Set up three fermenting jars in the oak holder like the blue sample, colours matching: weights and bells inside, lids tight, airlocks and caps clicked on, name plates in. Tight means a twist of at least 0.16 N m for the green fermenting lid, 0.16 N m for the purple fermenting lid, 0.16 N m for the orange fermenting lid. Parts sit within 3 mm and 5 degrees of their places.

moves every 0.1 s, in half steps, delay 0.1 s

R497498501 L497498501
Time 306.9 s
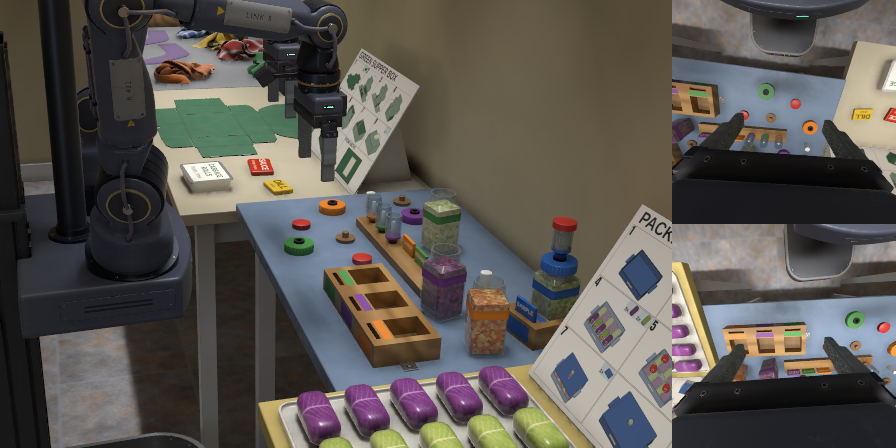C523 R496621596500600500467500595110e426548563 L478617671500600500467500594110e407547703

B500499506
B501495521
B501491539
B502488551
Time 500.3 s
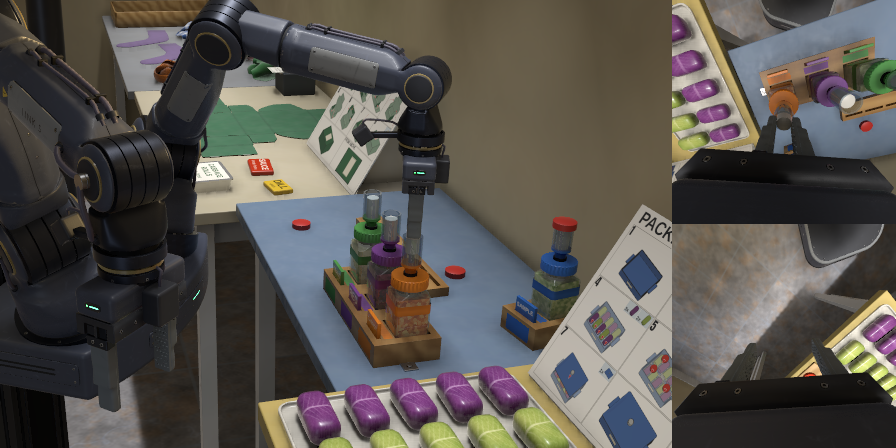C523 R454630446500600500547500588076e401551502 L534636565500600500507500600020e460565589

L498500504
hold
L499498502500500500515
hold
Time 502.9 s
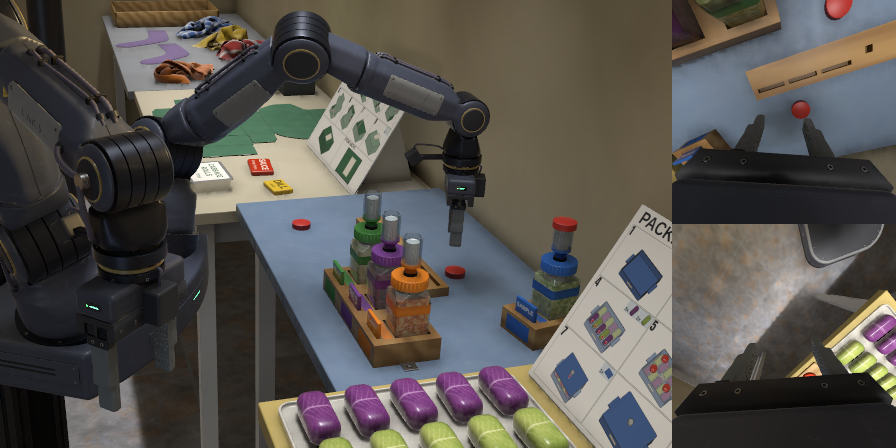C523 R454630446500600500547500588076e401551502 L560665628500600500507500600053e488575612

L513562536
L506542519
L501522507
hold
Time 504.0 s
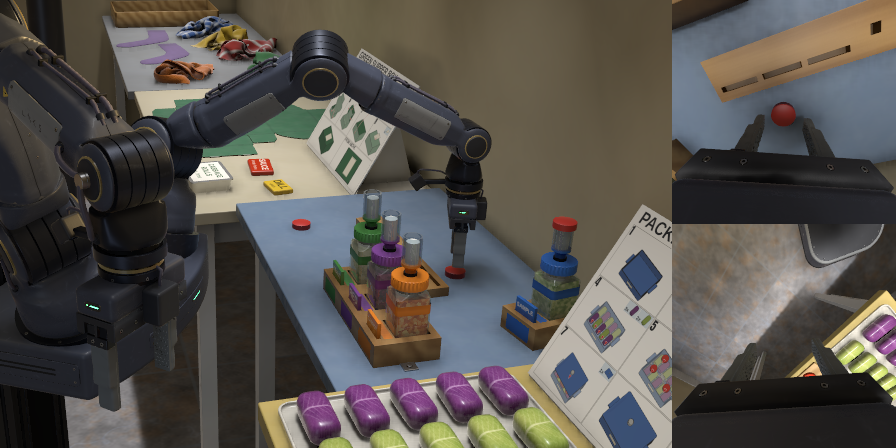C523 R454630447500600500547500588076e401551502 L563678635500600500507500600053e496583617

hold
L497514501
L497530501
L497534501
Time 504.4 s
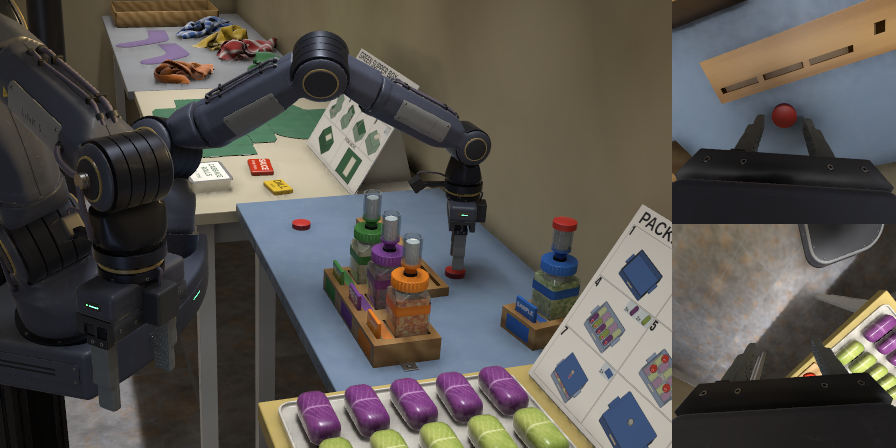C523 R454630447500600500547500588076e401551502 L563680635500600500507500600053e496583617

L497526501e509518491
L497514501e505512491
hold
L499498502
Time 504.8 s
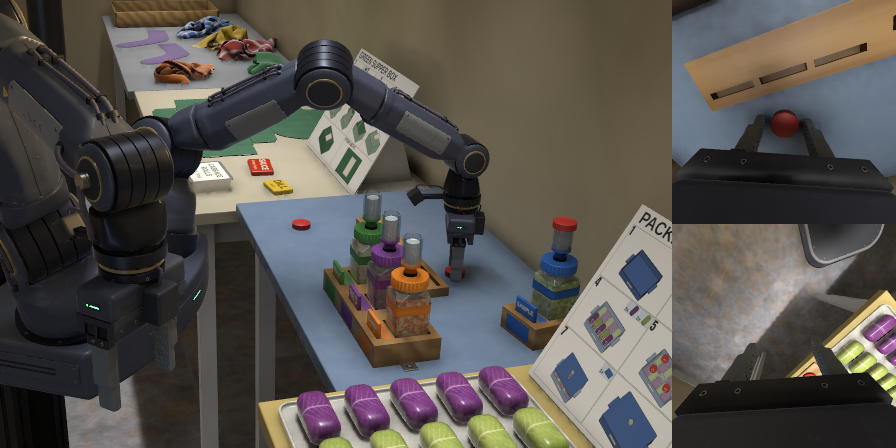C523 R454630447500600500547500588076e401551502 L563685635500600500507500600053e498587616

L499498502500500500474
hold
hold
hold
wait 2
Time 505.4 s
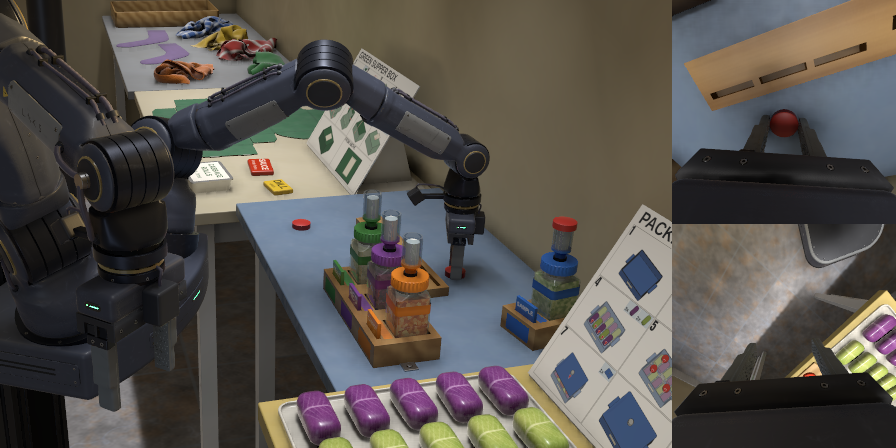C523 R454630447500600500547500588076e401551502 L563685635500600500507500600038e498587616

hold
hold
L496476498
L494452495501500498500
L484430483500500496500
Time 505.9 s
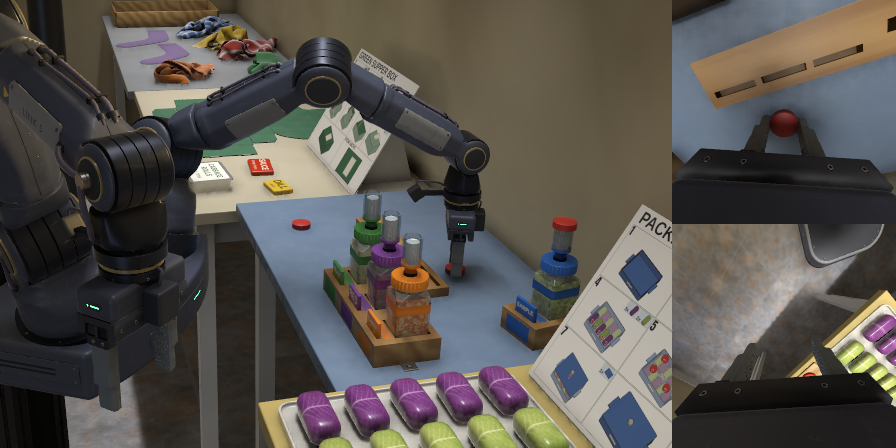C523 R454630447500600500547500588076e401551502 L563682634500600500507500600038e497586616

L474418468
L466412458499500497500
L459414452500500496500
L459420449500500496500e435448473
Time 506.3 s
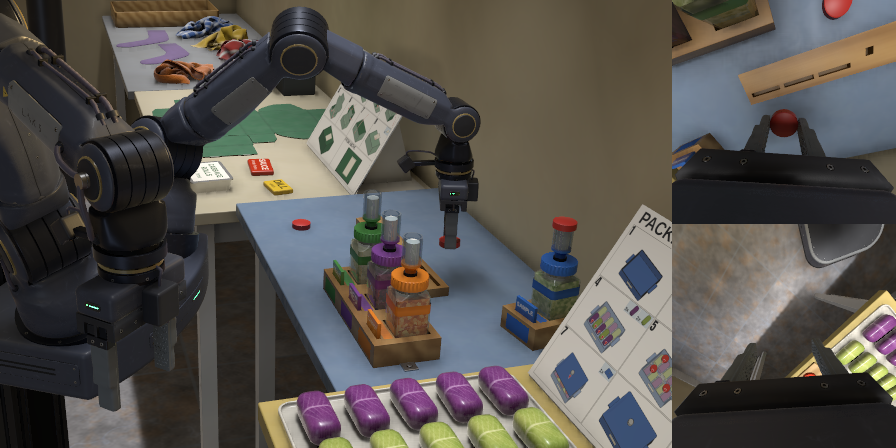C523 R454630447500600500547500588076e401551502 L557664627504600500507500600038e487573613

L456422446499500497500e435454473
L453424442499500497500
L452428441500500496500
L451432439500500496500
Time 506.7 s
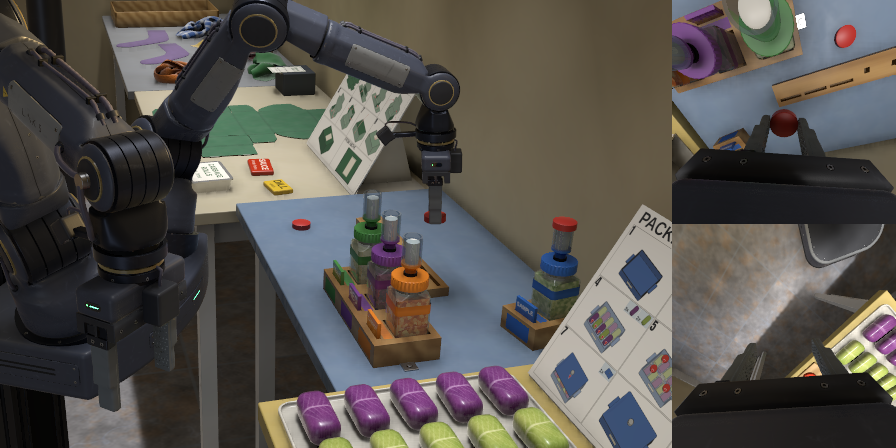C523 R454630446500600500547500588076e401551502 L547647614507600499507500600038e472562608

L450432436500500496500
L450438436499500497500
L446446434499500497500e436480485
L445460431500500496500e438486481
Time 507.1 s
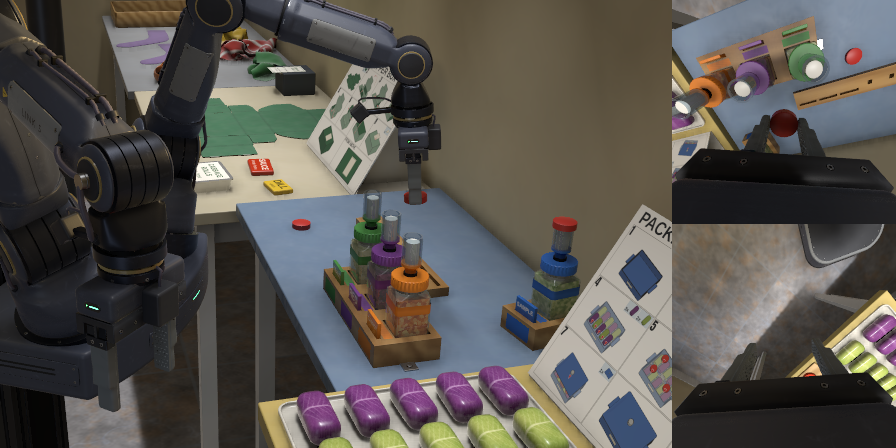C523 R454630446500600500547500588076e401551502 L536633600510599499507500600038e457554606

L447478437e447492481
L464502457499500497500e468498483
L483520480
L495518497
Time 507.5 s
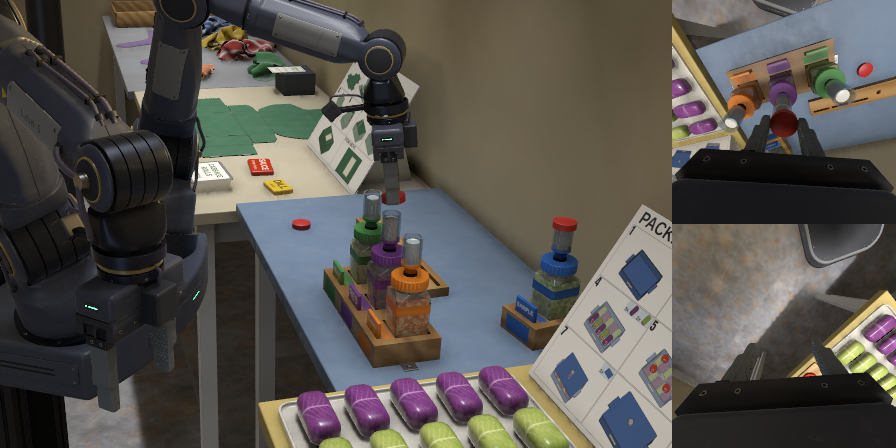C523 R453630446500600500547500588076e401551502 L527631588513599500507499600038e445552602

L497506501
hold
hold
L496510503
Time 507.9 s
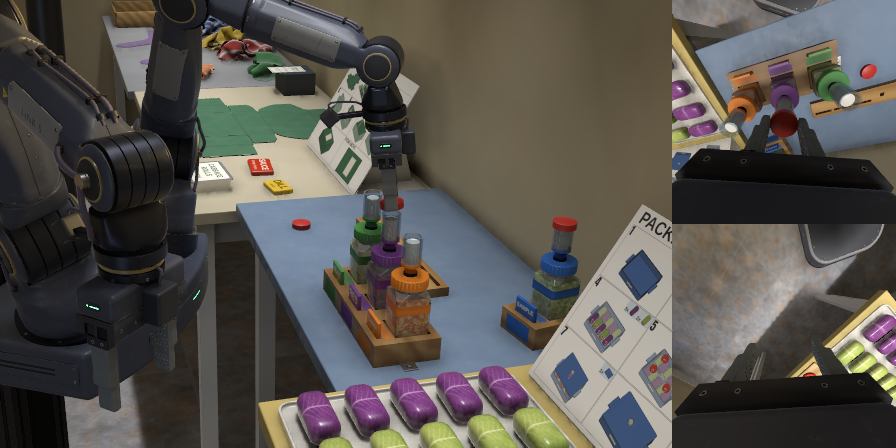C523 R454630446500600500547500588076e401551502 L527633588513599499507500600038e445552601

L496518503
L499514502
L504506502
L504502502499500506500
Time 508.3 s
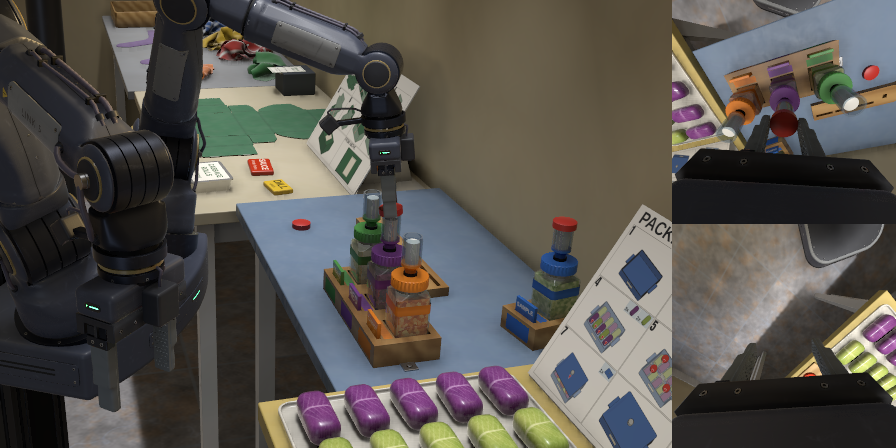C523 R454630446500600500547500588076e401551502 L527635588513599499507500600038e446553601

L501502503500500513500
L498504504501500516500
L498506504501500516500
L498506504499500511500
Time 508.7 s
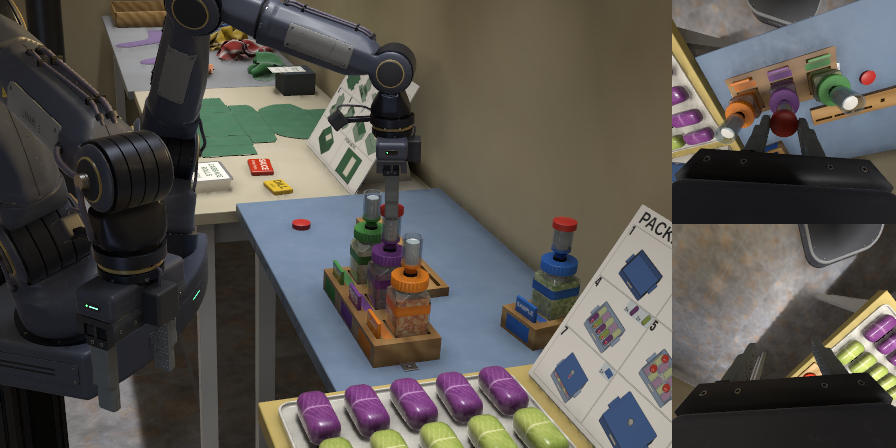C523 R454630446500600500547500588076e401551502 L527635588504600500507500600038e450554600

hold
L498506504499500502500
hold
hold
L499500502
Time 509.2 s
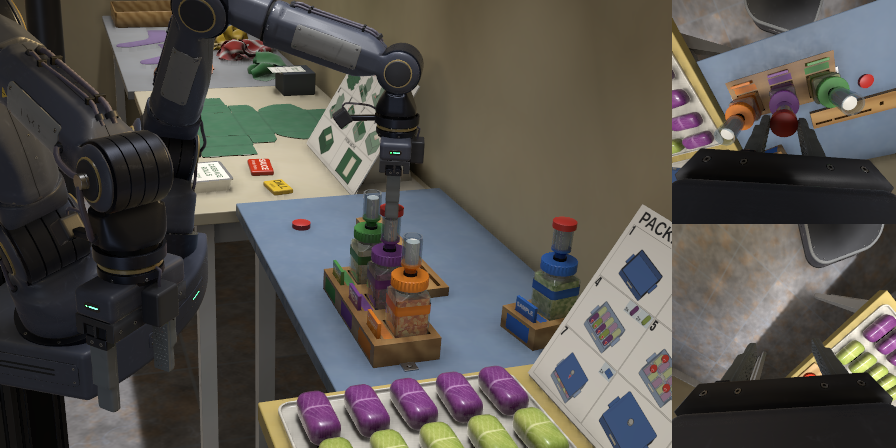C523 R453630446500600500547500588076e401551502 L527635588500600500507500600038e453555600

L498494504499500497500
L496492503498500486500
L494492503498500474500
L494498503498500481500
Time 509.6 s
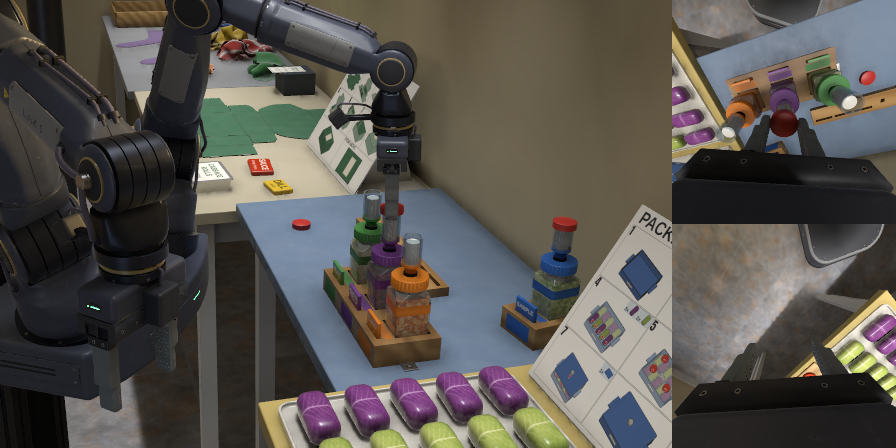C523 R454630446500600500547500588076e401551502 L527635588507600499507500600038e450554601

L498504504499500493500
L505506503
L506504501
L502502501501500507500
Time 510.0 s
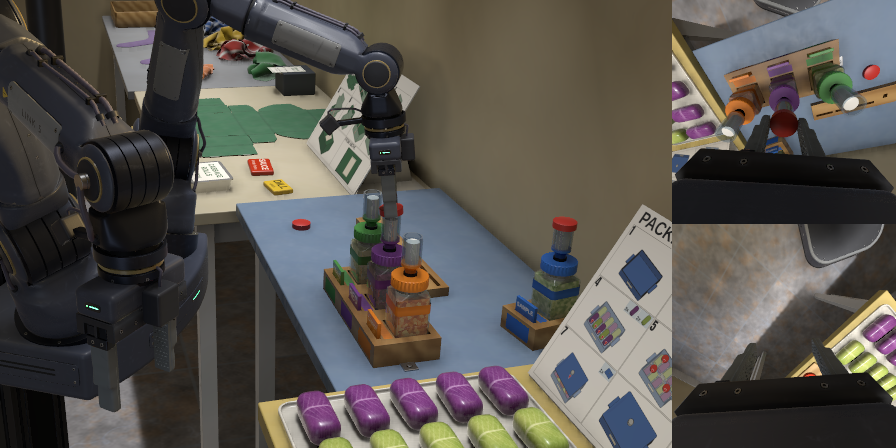C523 R454630446500600500547500588076e401551502 L527635588513599499507500600038e446552602

L499502502502500514500
L498502504501500516500
L498502504501500516500
hold
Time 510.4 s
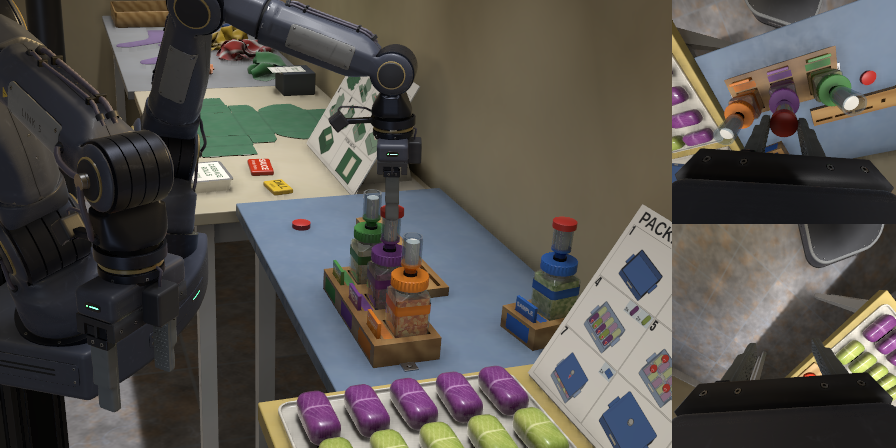C523 R454630446500600500547500588076e401551502 L527636588503600500507500600038e451554601

hold
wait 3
L498500504
hold
L498500504
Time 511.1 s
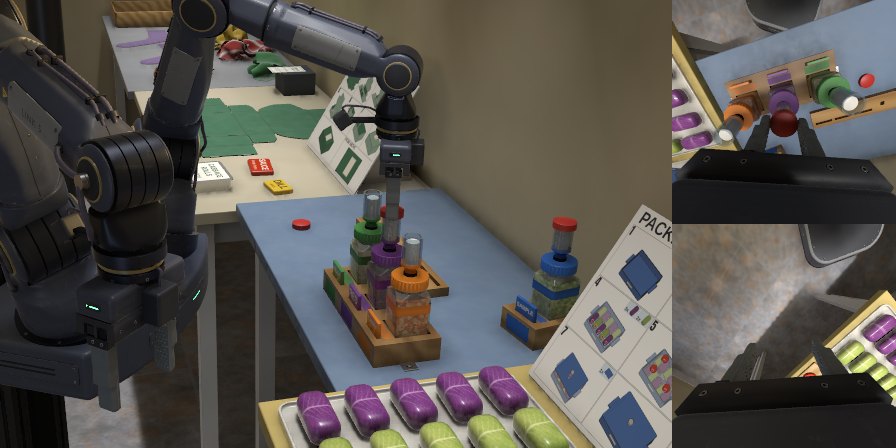C523 R454630446500600500547500588076e401551502 L527636588500600500507500600038e453555600

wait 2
L499506502
L499514502
L498516504e506508489
L498522504
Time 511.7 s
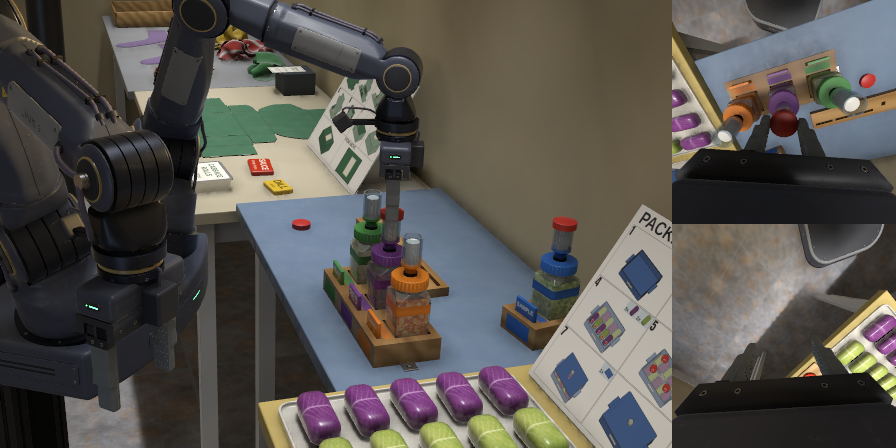C523 R453630446500600500547500588076e401551502 L527637588501600500507500600038e453555600

hold
hold
L498508504
L498498504
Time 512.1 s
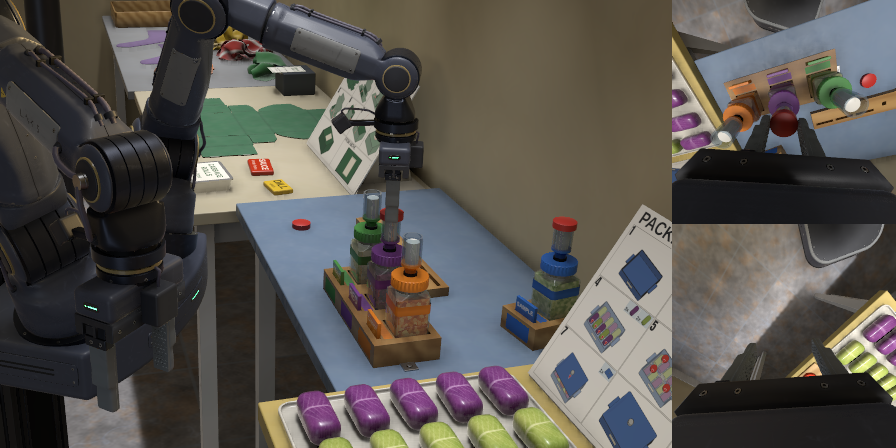C523 R453630446500600500547500588076e401551502 L527637588501600500507500600038e453556600

L498496504
L498496504
hold
hold
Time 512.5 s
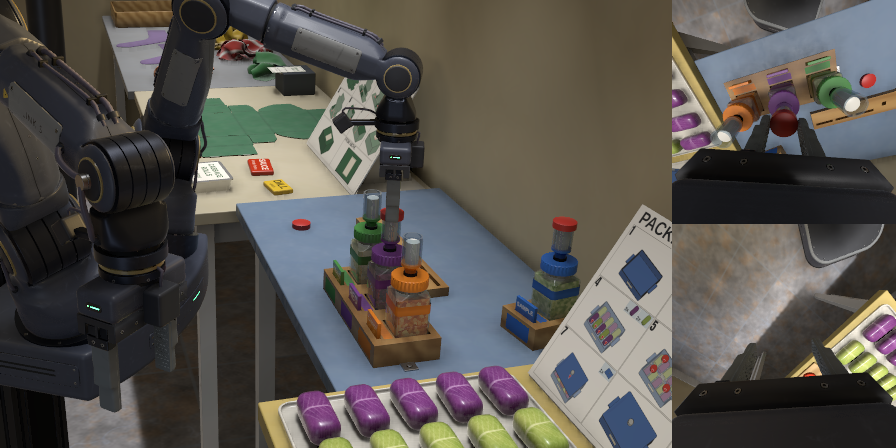C523 R454630446500600500547500588076e401551502 L527637588501600500507500600038e453556600

L498496504500500500515
hold
hold
hold
hold
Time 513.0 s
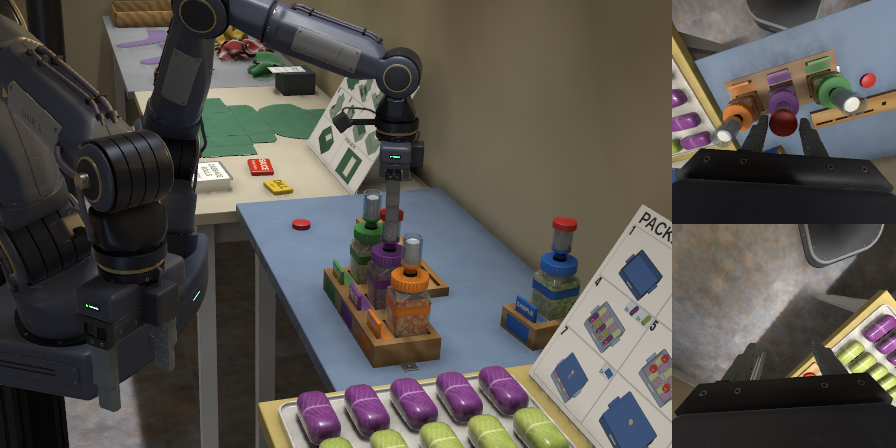C523 R454630446500600500547500588076e401551502 L527637588501600500507500600050e453555600

hold
hold
hold
L497476505
L492452516
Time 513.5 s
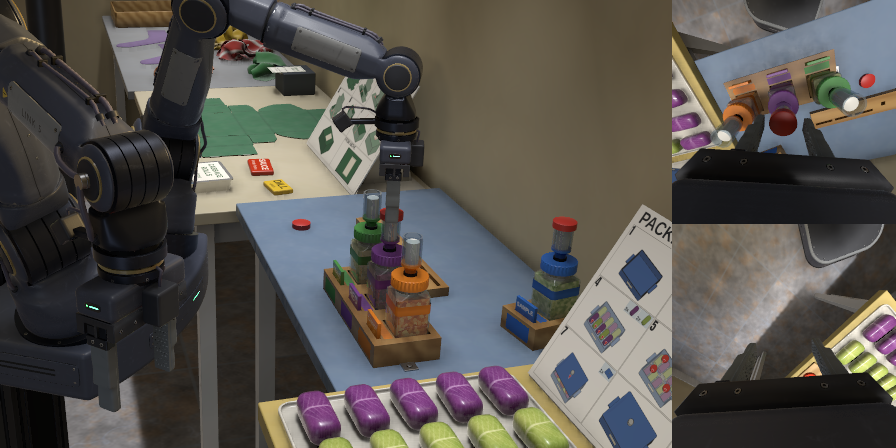C523 R454630446500600500547500588076e401551502 L527637588501600500507500600053e453555600

L480450548500498500500
L469466578500496500500
L461488597499496502500e466472552
L459508601e470476550
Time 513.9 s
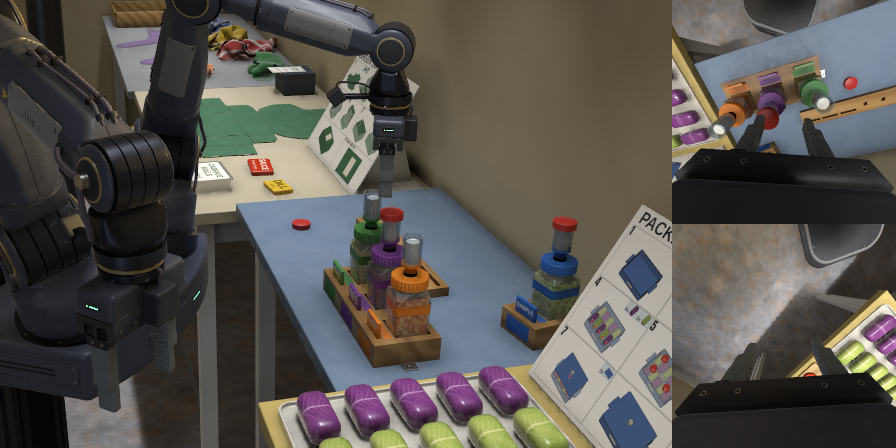C523 R454630446500600500547500588076e401551502 L524628597501600500506500600053e448550608

L459520601502496501500
L458528602
L458532598500496500500
L458536598500496500500
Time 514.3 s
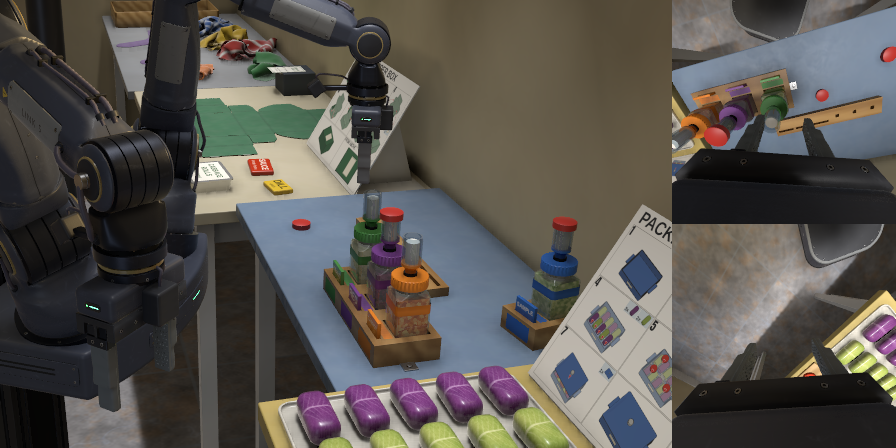C523 R454630446500600500547500588076e401551502 L515632619500600500503500600053e442546620

L461540597
L462542595502496501500e493496544
L461544593e498498539
L462546591500496500500e500500543
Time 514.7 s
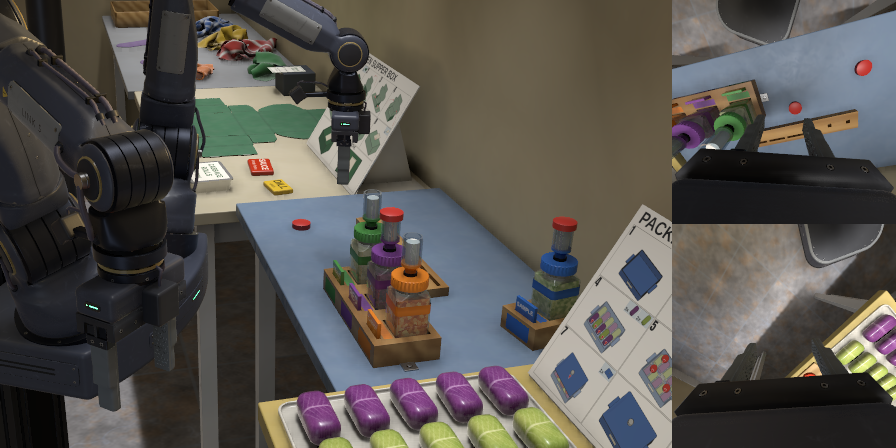C523 R454630447500600500547500588076e401551502 L507641640500600500501500600053e439544632

L461550593
L462550591500496500500
L463552589
L465556585503496499500
